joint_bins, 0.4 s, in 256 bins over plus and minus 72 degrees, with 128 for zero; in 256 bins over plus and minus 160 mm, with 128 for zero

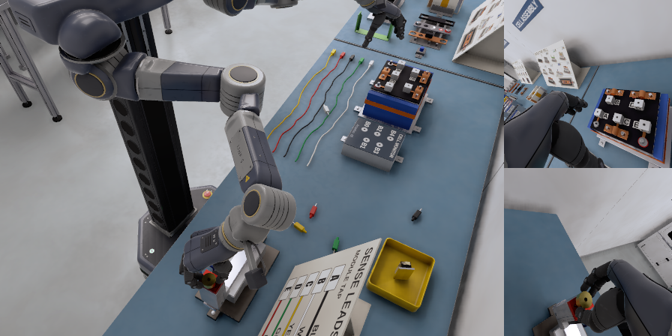R joints -24 85 87 65 -121 -96 96, 485 -370 171, 0 -1 -100, -76 -65 0, 24, tips 16 26 124, 24 65 125, 5 64 125, -10 43 56, -22 41 51. L joints 85 70 -65 104 40 -94 55, 441 510 231, 8 1 -100, -59 -81 -6, 96, tips 15 12 123, 21 -106 124, 4 -106 125, -13 -107 122, -28 -104 102. Torso joints 636. Base. Camera 754 -587 902, -38 52 -76, 81 59 -1

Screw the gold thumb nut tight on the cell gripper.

110 126 130 156 134 163 78 87 127 126 128 128 132 128 128 132 128 129 126 132 128 127 132 128 127 127 128 127 128 128 255 128 128 128 128 128 128 128 128 128 128 128 128 128 128 128 130 128 128 128
